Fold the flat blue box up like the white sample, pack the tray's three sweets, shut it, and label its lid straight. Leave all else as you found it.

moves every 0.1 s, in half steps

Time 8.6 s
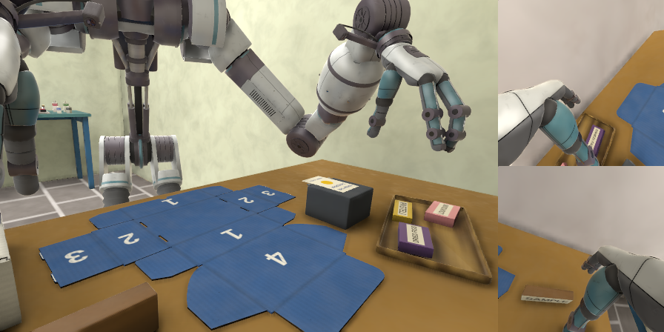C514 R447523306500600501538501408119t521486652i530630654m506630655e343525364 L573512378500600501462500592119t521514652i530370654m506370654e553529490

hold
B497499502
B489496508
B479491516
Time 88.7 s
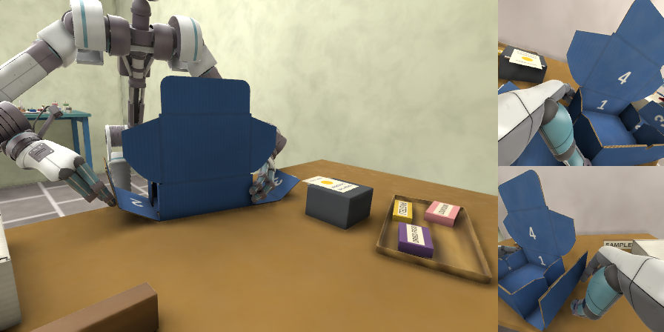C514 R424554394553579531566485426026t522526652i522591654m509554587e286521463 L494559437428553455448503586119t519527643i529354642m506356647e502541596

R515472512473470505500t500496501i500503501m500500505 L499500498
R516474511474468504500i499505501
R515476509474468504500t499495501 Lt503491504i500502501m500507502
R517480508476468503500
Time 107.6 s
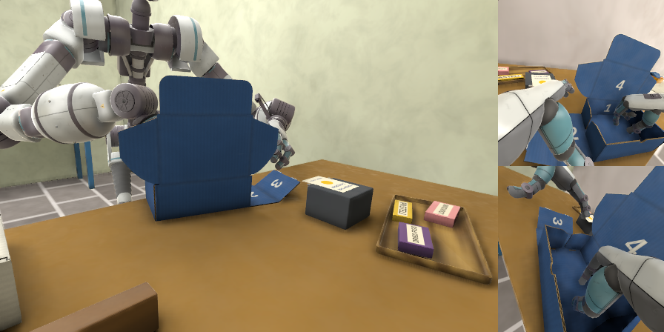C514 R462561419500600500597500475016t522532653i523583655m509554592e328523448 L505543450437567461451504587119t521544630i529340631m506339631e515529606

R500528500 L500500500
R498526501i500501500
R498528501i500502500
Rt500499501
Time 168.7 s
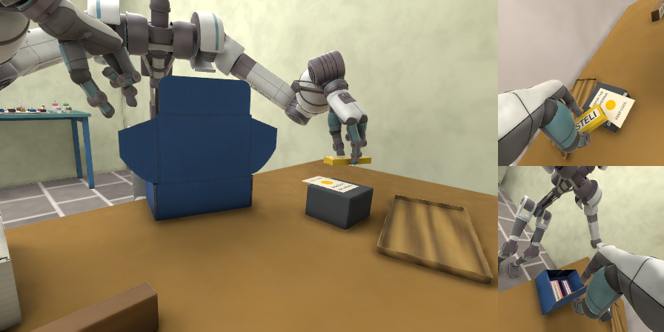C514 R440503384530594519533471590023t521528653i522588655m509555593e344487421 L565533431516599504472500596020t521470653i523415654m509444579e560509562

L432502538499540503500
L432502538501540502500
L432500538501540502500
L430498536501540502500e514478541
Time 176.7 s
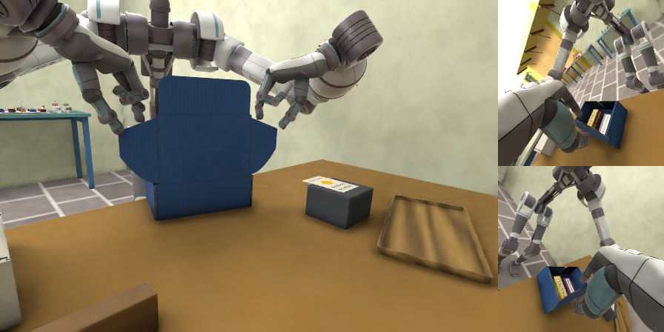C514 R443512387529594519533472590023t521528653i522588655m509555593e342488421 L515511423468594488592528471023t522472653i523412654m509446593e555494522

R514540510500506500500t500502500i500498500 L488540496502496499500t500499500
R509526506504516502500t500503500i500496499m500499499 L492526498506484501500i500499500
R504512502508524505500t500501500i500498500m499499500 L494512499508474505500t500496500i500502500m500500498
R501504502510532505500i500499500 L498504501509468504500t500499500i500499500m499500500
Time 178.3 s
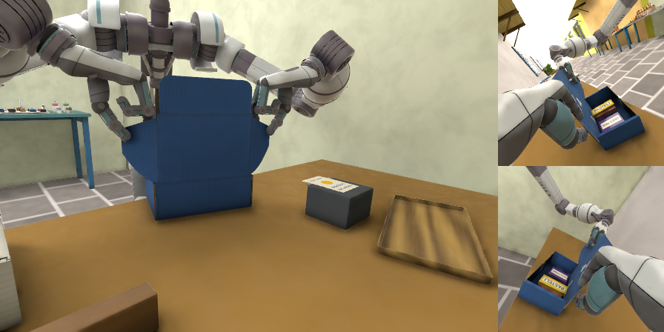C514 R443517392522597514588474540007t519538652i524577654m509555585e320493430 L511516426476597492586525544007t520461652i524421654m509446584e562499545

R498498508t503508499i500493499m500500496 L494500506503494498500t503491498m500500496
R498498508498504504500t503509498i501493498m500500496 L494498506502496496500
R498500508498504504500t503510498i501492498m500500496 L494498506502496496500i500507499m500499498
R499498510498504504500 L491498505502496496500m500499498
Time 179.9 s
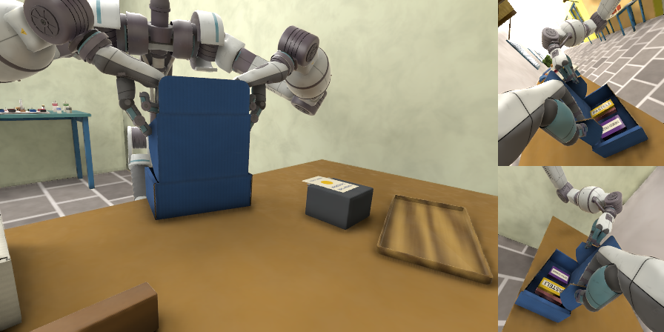C514 R449517405517599499592485537000t521547651i525567652m509556579e316491431 L498516429490599487586515549000t522452651i525431652m509444578e563497547

R518500517494502499500t500504499i500498500 L476502496495498496500i500502500
R511500510497500499500 L487500498t500497499i500501500
Rt500505498i501496499 L494500499t500496499i500502500
Rt500507498i501495498 Lt500495499i500503499
Lt500494499
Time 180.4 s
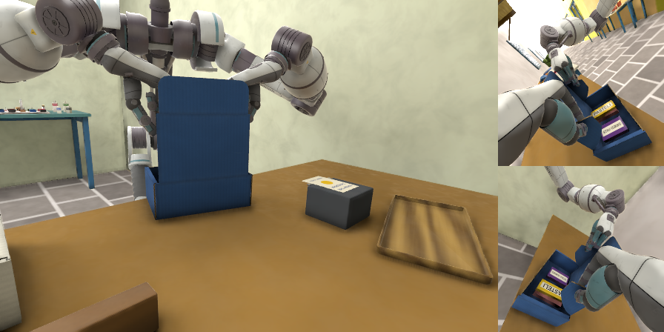C514 R451517406517599498592485537000t521547652i525567653m509556579e317491431 L496516429492599485586515550000t522452651i525432653m509444578e563498546

R498500501497500499500 L498500501499500498500i500504499
R496504509492500495500 L495506510492500495500t500494498
R491510520486500492500t499507498 L492510521486500492500t500494498
R486516530479500489500 L487518532477500489500t501493498i501505499
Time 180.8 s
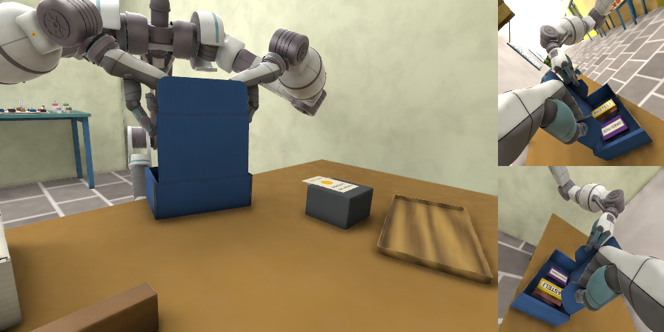C514 R450517407519598494591485538000t521547652i525567652m509556579e313492432 L495516430494598482586515549000t522451651i525432653m509444578e564498550

R483522537473500486500 L484522538471500487500
R484526538469500484500 L484526538470500486500t500494498
R484528536469500484500e439506538 L485528537470502486500t500493498
R485530533470500486500 L485532533469502484500e505502572
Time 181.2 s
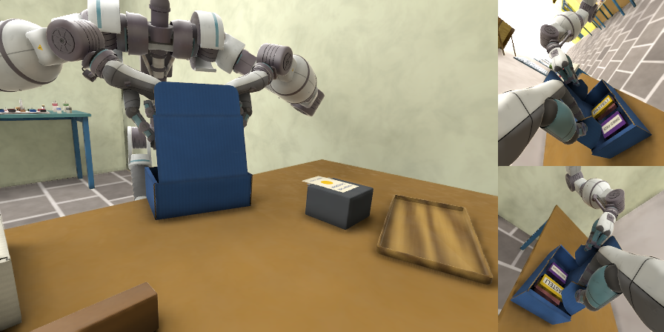C514 R447522414529592472590484541000t520547652i525567652m509556579e302494440 L492521437504592461587516546000t522451651i525432653m509444578e565499564

R484532531470500486500 L486534530469500484500i501506498
R486532527471500483500 L488534526469500484500
R487538525471498483500i501495499 L490538525470500486500
R488538522469498484500 L492540521470500486500
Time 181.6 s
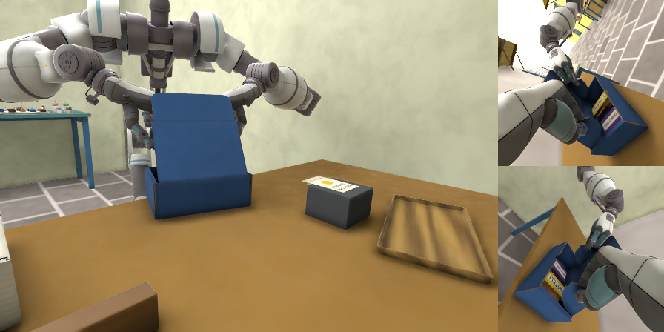C514 R444528419538580454588483544000t520547652i525567653m509556579e291496449 L490527442513580442589516542000t522451652i525432653m509444578e565500578

R491538520470500486500 L494542520469500484500
R492540517470500486500i501494498 L494542518467500485500
R492542514469500484500t500507498 L495542515467500485500
R491544512469500484500 L495544515469500484500
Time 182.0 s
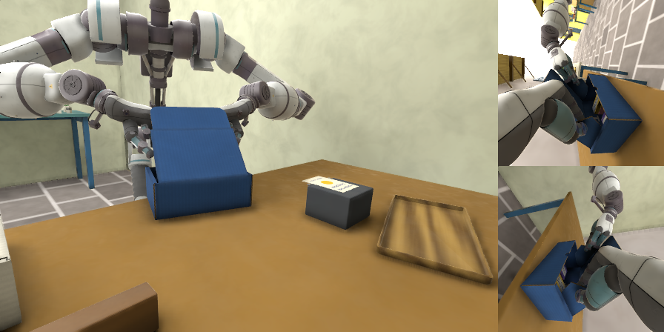C514 R442534422546564438586484548000t520547652i525567653m509556579e285501459 L489534446520564426591516539000t522451652i525432653m509444578e561505591

R491542512470500486500 L495544515472500485500
R495534510474500488500 L496536512475500487500t501493498
R495524508482500490500t500508498 L496526509482500490500
R498514504490500495500 L499514506490500495500
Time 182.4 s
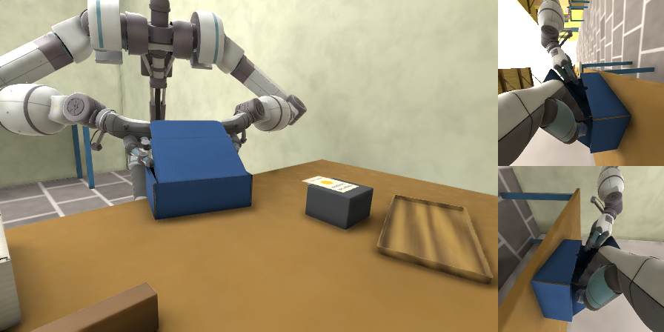C514 R441540424551548429585485551000t520547652i525566653m509556579e282509470 L488540448525548416592514536000t521451652i525432653m509444578e554513600

Rt500506498i501496498 Lt501494499i500504499
R501502497t500502499i500498499 L502502499t500498500i500502500
R498500497501500502500t500499500i500501500 L503500501503500501500t500501500i500499500
R497500495504500502500 L504500500
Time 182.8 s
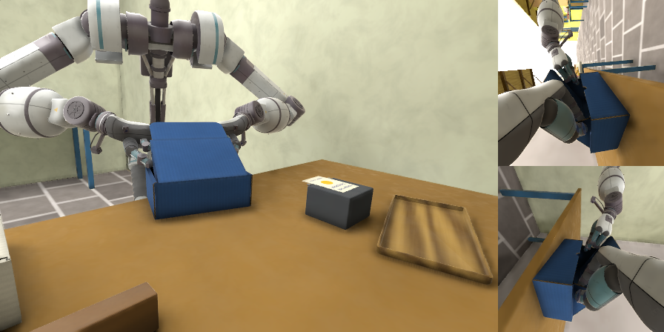C514 R441541424551547428585486551000t520546652i525567653m509556579e281510471 L488540448525547416592514535000t521452652i525431654m509444578e553513602

R498498497t500499500i500501500 L504498500503500501500t500501499
R498500497504500502500t500499500i500501500 Li500498500
R498500497t501498500i500502500 L502498499503500501500t501501500
R498498497 L503498501504500502500t501501500i500499500
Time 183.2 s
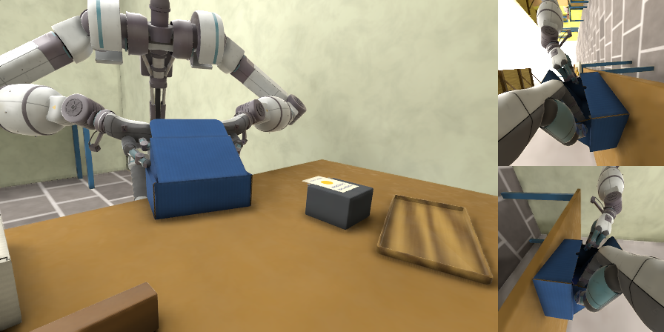C514 R440541424551549429585486551000t520544652i525568653m509556579e281508469 L489540448525549416592514536000t521454652i525430653m509444578e554512601

R497498499503502501500 L504496502t501501500
R493494504t500496500i499505501m500500502 L500494507t500506500i499495500m500500502
R488490512503500501500t500494500i498508501 L498490515t500508501i499492501m500501506
R481480523i498508501m500499508 L493482530t500507501i499492501m500503507
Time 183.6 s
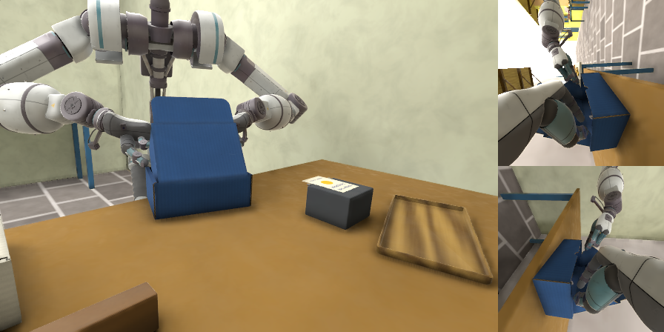C514 R439539425550550429585485550004t520540652i525574654m509556580e280507470 L489538450524550417592514536004t521459652i524425654m509445581e555510602

R474474535t501496501i499506501m500496508 L489474542t500504501i499495501m500501508
R474474535m500499508 L487474541501500502500t500502501m500499505
R480480529i500502501m500500506 L489480532t500502500m500499505
R491488515m500502504 L494490518t500501500
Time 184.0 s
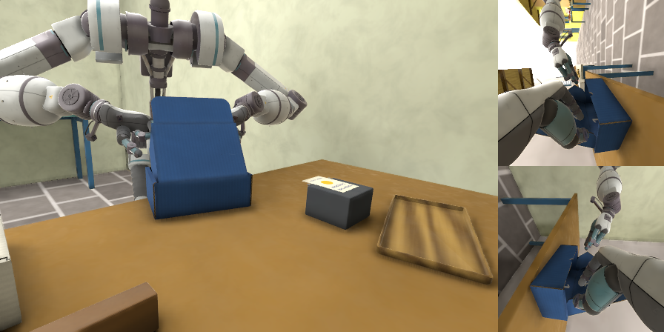C514 R434534431550550430585485550010t521536653i524580655m509554590e274503473 L487534458524551417592515536010t521464653i523420655m509445589e556506608

Rm500501503 Lm500500503
Lm500500502
Li499499500
hold
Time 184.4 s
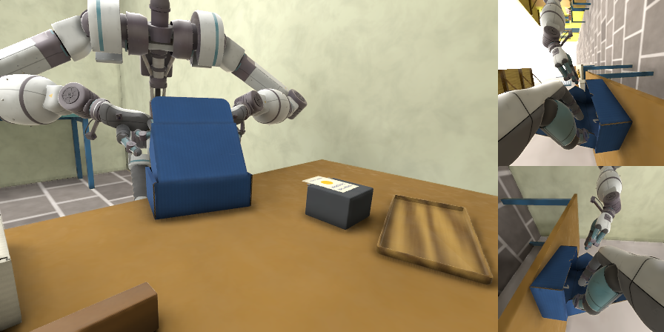C514 R434534432550551430585485550011t521536653i524580655m509555593e274502474 L486533458524551417592515536011t521464653i523420655m509446592e556506609

Li500499500
hold
R500500500
hold
R498498501
hold
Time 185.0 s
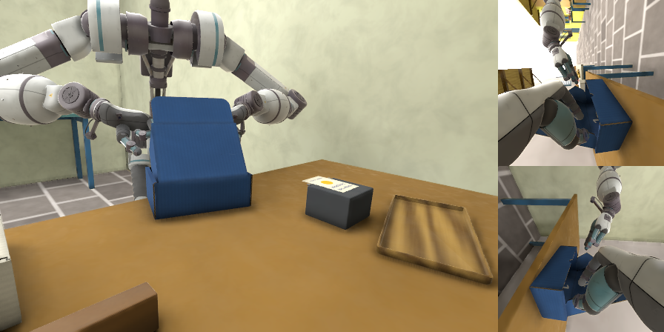C514 R434534432550550430585485550011t521536653i524580655m509555593e274502474 L486533458524551417592515536011t521464653i523419655m509446593e556506609

R500500500
R500496500502502499500t500497500i499502500 L512498500504500500500t500504500i499496500
R498488501507504493500t500494500i499506500 L535496500514500503500t500508500i499492500
R495476503512504488500t500491500i498509500 L560494498523500507500e556410480
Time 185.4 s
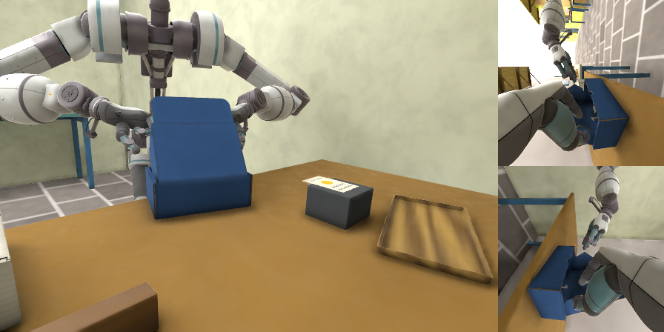C514 R433532432551551431586481548017t521532653i523584655m509555593e273503475 L491533458523556420592514537019t521470653i522414655m509446593e559501607

R493472504516506483500t500492500 L580494496530500507500e556400477
R492466502518508480500 L584494488534500510500i500499500e544418473
R492466502520508478500i500502499 L580494477537500510500t500504500i499497500e527458464
R492462502520508478500 L566496462538502512500t500507500i499493500e514500447
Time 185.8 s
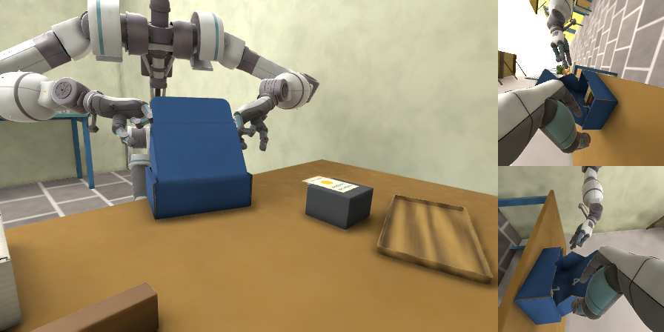C514 R432525433554553435584463540026t521526653i522590655m509555593e271503480 L507533456519574436591510539025t521474653i522410655m509446593e568485602

R492464502518508480500 L552498447538502512500t500510500i499491500
R492464502518510480500 L542502434538500512500
R492464502520510478500 L534504425537500510500
R493464504520508478500 L528506419537500510500
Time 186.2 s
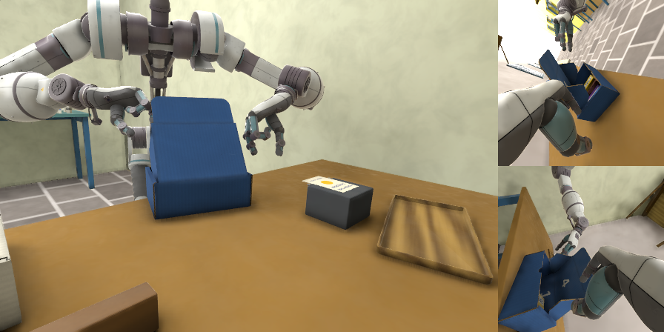C514 R431517434558554438580446528027t521525653i522590654m509555593e270508488 L515534443512590457591507540038t521482653i521403655m509446593e568493583

R493464504518508480500 L524506417537500510500i500499500
R495466503518508480500 L517508417536500508500
R497466502520510478500 L506508419533500508500
R502466503520510478500 L492508423528500507500
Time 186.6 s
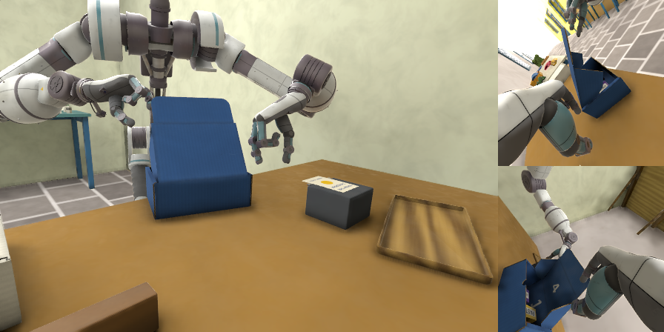C514 R430510435562553442572432515027t521525653i522590654m509555593e271515496 L518536427505598480591504541039t521483653i521402655m509446593e563500556

R507468503520508478500 L477510425525500506500
R511470503518508480500 L462512427521500504500
R517472501518508480500 L447514429517500504500
R522476498520508478500 L433516433513500502500
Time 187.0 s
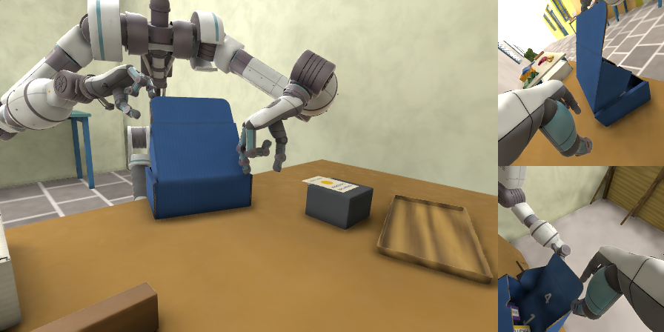C514 R433504435566551446562421501027t521525653i522590654m509555593e279527505 L509539413501600495591501541039t521483653i521402655m509446593e556503533

R522480498516506481500 L424516441508500502500e461506421
R513490499 L434512454504500500500
L465506477
L490500495
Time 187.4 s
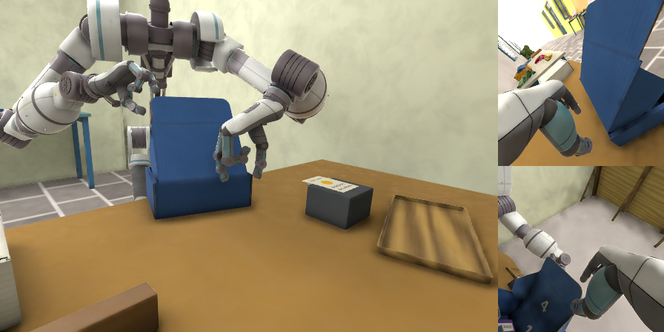C514 R435502435568550447557418495027t521525653i522590654m509555593e287536509 L498541406501600498591500541039t521483653i521402655m509446593e549503520

hold
hold
hold
hold
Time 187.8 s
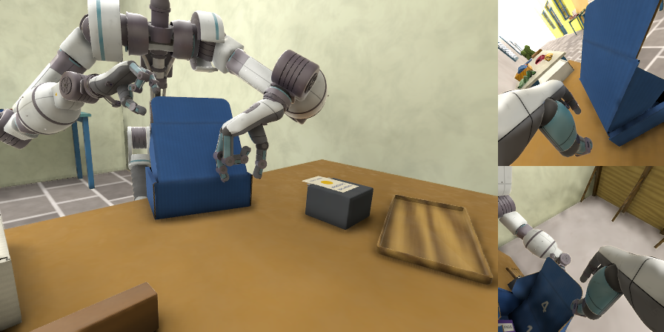C514 R435502435568550447557418495027t521525653i522590654m509555593e287536509 L498541406501600498591500541039t521483653i521402655m509446593e549504521

hold
R500500500
hold
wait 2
R509496499504502495500 L485506495501500502500
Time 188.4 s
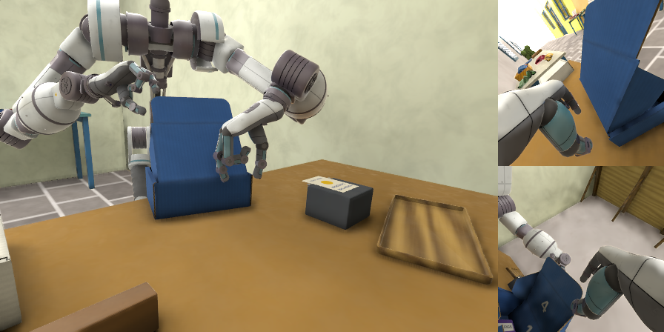C514 R435502435568550447557418495027t521525653i522590654m509555593e287536509 L498541406501600498591500541039t521483653i521402655m509446593e549504521

R521490499510504489500 L468510489
R532486499516508483500 L451516486503500501500
R538482497517508482500 L445518483
R541480498519508481500 L438520479
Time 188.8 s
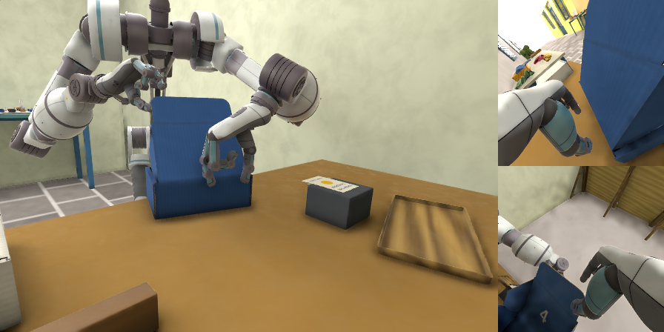C514 R440500435571548448549414487027t521525653i522590654m509555593e302547515 L491543404500600499591500541039t521483653i521402655m509446593e545506516

R539480499519508481500 L439520481501500502500
R539482499520510478500 L441516485
R539480499520510478500 L451514493
R542480500520508478500 L463508501
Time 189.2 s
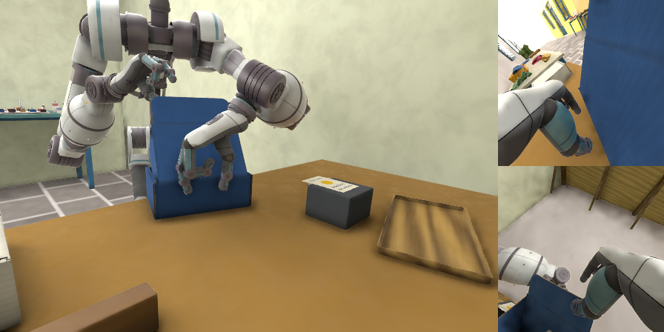C514 R448497434574545450535411472027t521525653i522590654m509555593e326559526 L479547400500600500591500541039t521483653i521402655m509446593e539509511

R540480501519508481500e613528550 L476506510500498500500
R535484500516508483500e593518541 L485502514
R526486500512506488500e568510531 L491500512
R513494499507504493500e538506516 L495500508
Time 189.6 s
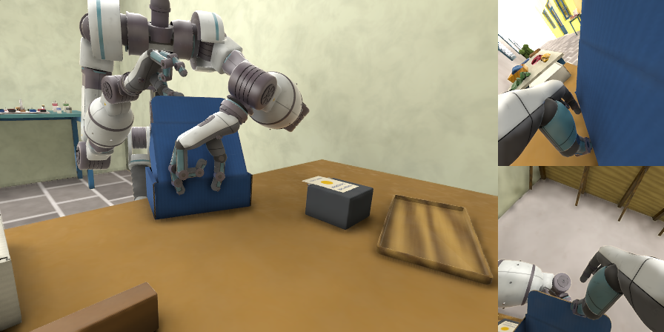C514 R457493434577541452521412458027t521525653i522590654m509555593e346563534 L474548403500600500591500542039t521483653i521402655m509446593e539510513

Re513502506
hold
L500500500
R500502500
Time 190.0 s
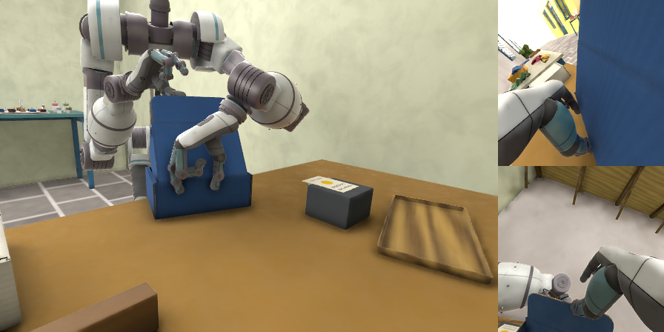C514 R457492434577541452519412457027t521525653i522590654m509555593e347564535 L474548403500600500591500542039t521483653i521402655m509446593e539510513

R502510499497500499500
R501522497496500498500
R501534494493500497500
R501540494493500497500t500503500
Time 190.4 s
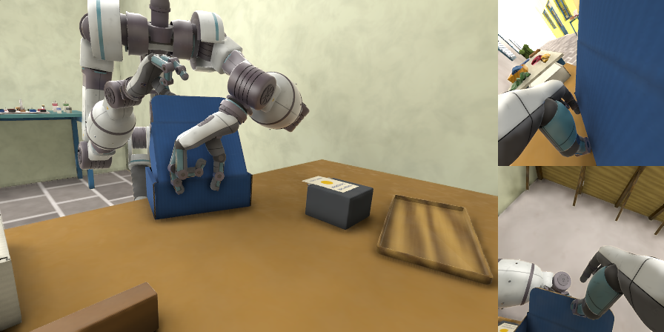C514 R457496434578539450518411459027t521525653i522590654m509555593e343563536 L474548403500600500591500542039t521483653i521402655m509446593e539510513

R501540494493498497500t500506500i500496500
R502536496493498497500
R502522496496500498500t500505500
R502508499t500504500i500496500
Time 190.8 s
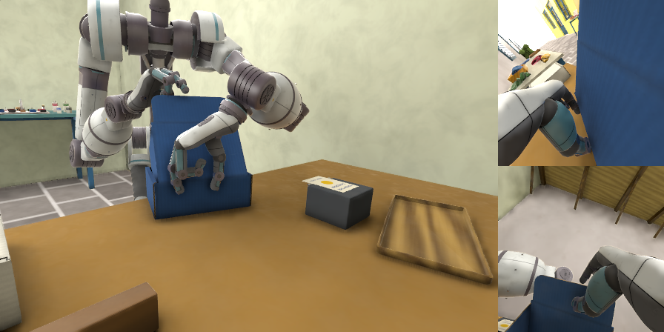C514 R458503433579535449517409463019t521531653i522587654m509555593e337562536 L474548403500600500591500542039t521483653i521402655m509446593e539510513

R501500502t500504500 Li501500500
Rt500504500i500496500
R498500501t500504500i500496500 Li501501500
R498500501501500502500t500504500i500496500
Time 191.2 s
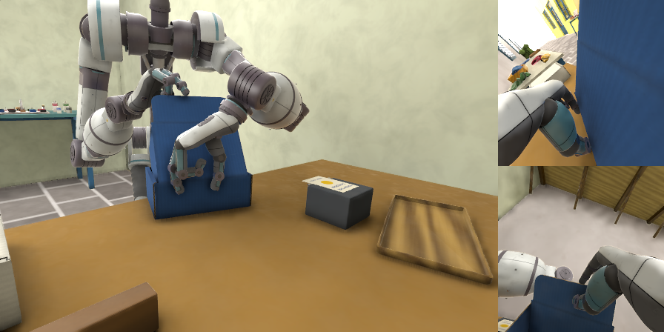C514 R458503433579535449517409463013t521536653i523583655m509555593e337562536 L474548403500600500591500542039t521483653i522401655m509446593e539510513

Rt500504500i501496500
Rt500504500i501496500
Rt500504500i501496500
R499502503t500504500i500496500
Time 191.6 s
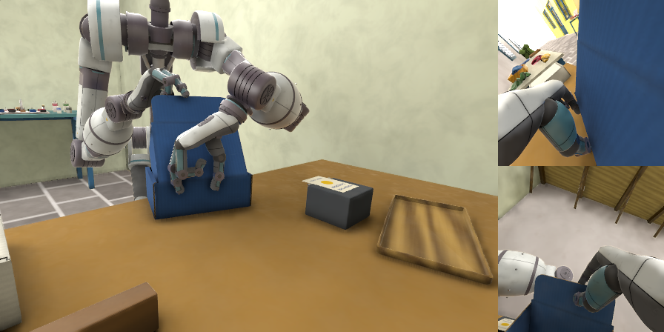C514 R458503433578536449517409462005t522541653i524578655m509555593e337562536 L474548403500600500591500542039t521483653i522402655m509446593e539510513

Rt500505500i500496500 Li499500500
Rt500505500i500496500
R500500500502500499500t499505500i500496501
R498500501t499505500i500496501
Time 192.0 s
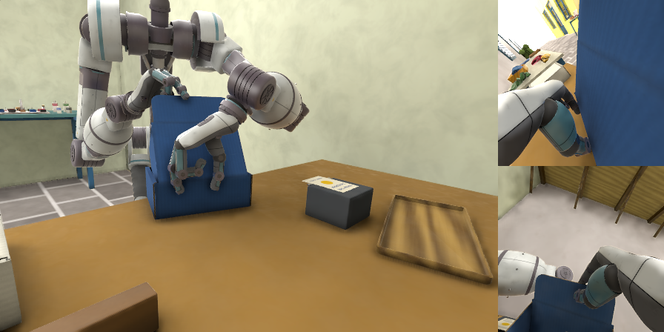C514 R458503433579536450517409462000t522547653i524573655m509555593e337562537 L474548403500600500591500542039t521483653i521402654m509446593e539510513

Rt500505500i501494500
R499500503501500502500t500505498i501493497
Rt502514494i503484494m500500497 Li501500500
Rt503523490i504477490m500499496
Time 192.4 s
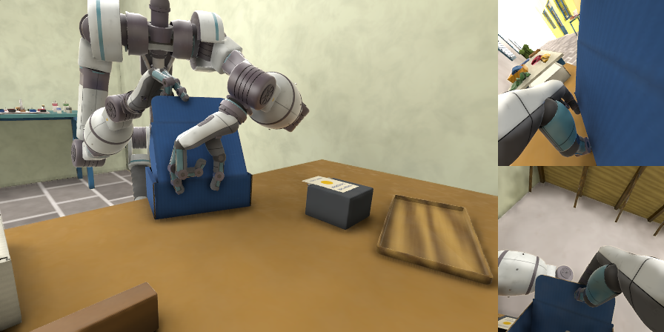C514 R457503434578537450518410461000t522548653i524569655m509555592e337562538 L474548403500600500591500542039t521483653i521402655m509446593e539510513

R500500500t503525489i504477490m500500496
Ri504477490m500500496
Rm500500496
Rm500500496
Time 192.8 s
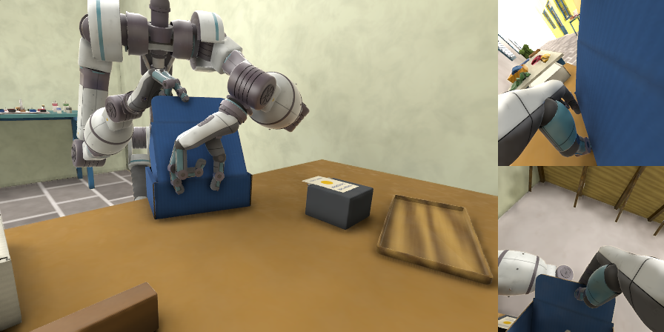C514 R457504434578537450518410461000t522550652i525569655m509554586e337562538 L474548403500600500591500542039t521483653i522402655m509446593e539510513

Rm500500496
hold
Rm500500496
R499496503
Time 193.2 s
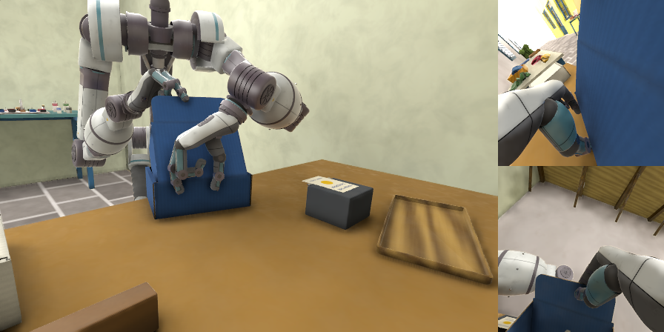C514 R457504434578537450518410461000t522550652i525569655m509555582e337562538 L474548403500600500591500542039t521483653i522402655m509446593e539510513

hold
Rm500501498
hold
hold
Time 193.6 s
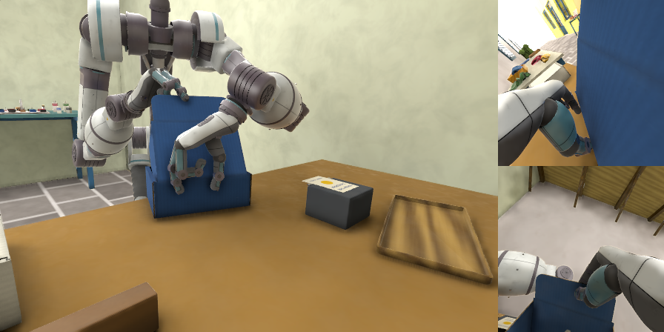C514 R457503434578537450518410461000t523551652i525569655m509556579e338562538 L474548403500600500591500542039t521483653i522402655m509446593e539510513

R499504503493500497500
R497512507487500494500
R495520510480500491500
R496524512477500489500
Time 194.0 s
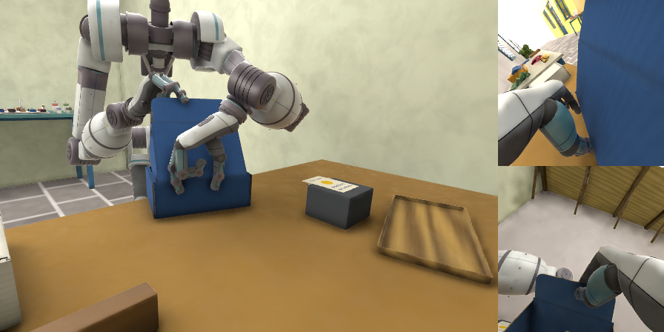C514 R457505435580528446513406470000t523551652i525569655m509556579e332561538 L474548403500600500591500542039t521483653i522402655m509446593e539510513

R496528512474498488500
R498532508477498489500
R499534503480500491500t501521491i505475489
R502536499484500493500
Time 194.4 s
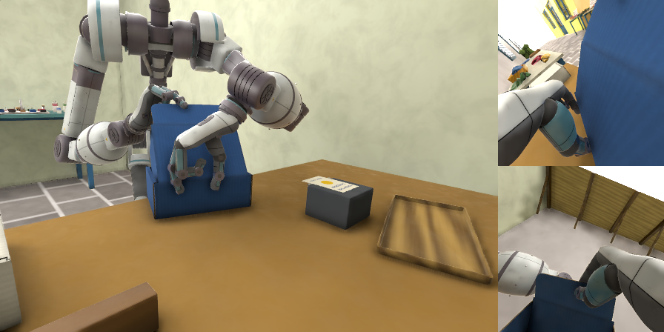C514 R456510438581514443506401485000t523552651i524570655m509556579e323558535 L474548403500600500591500542039t520483653i521402654m509446593e539510513

R504540495488500496500 Lt501499500
R505544490491500496500
R508546486493500500500t500518493 Li500501500
R510544482496500500500t501519492 Lt503500500
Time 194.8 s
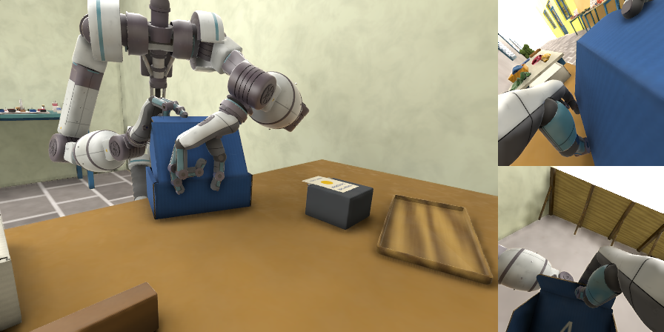C514 R456516437582507443503400492000t522553652i524570655m509556579e320557533 L474548403500600500591500542038t520482653i521402654m509446593e539510513

R510538482497500499500i505476490
R510536482 Li501501500
R509530485t502522491 Lt503499501
R509524488499500503500
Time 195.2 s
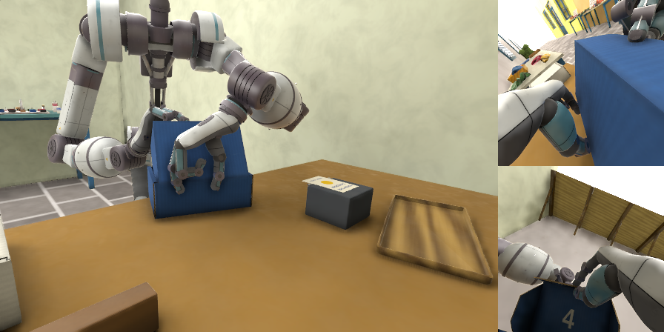C514 R457522435582505442501400493000t526551652i536568655m509556579e321557530 L474548403500600500591500542039t520484653i522403654m509446593e539510513

R508516490t500524490i493477490 Li500499501
Lt503498500
hold
Rt510523490i503477490 Lt504499500
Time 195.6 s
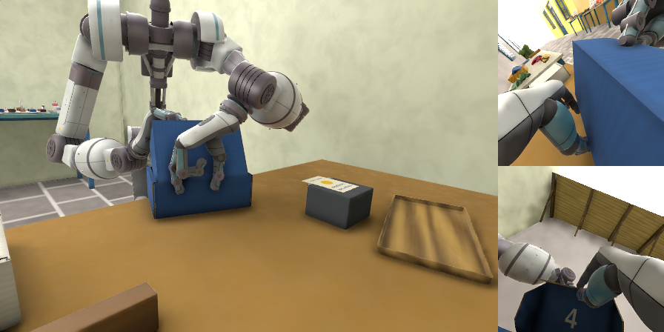C514 R458522435582504443501400495000t517552652i525570655m509556579e321557528 L474548403500600500591500542038t520481653i521400655m509446593e539510513

Rt509518493i503482493 L498502501501500502500t504501500
R501512494505502504500t502506498i499493498 L501498502496498509500
R503512498508502505500t496499500i495500500 L504494502492496517500t504502500i501499499
R502514499509502506500i497500500 L508492505487494525500
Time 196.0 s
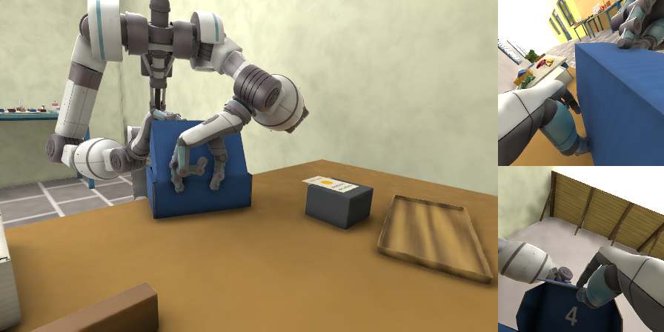C514 R457523435582506443502400493000t517549653i526572656m509556579e320557528 L474547403492600496590509543038t521482653i522401655m509446593e539512515

R501514497509502506500t500502499i499499499 L508490505484494531500i500499500
R499514498509502506500t501502499 L507490507482492535500t504504500i499498500e505538558
R500512500510502505500i500497499 L507490507482494535500
R498512501510502505500t501498500i499499499 L509492506485498533500t504506500i500497500
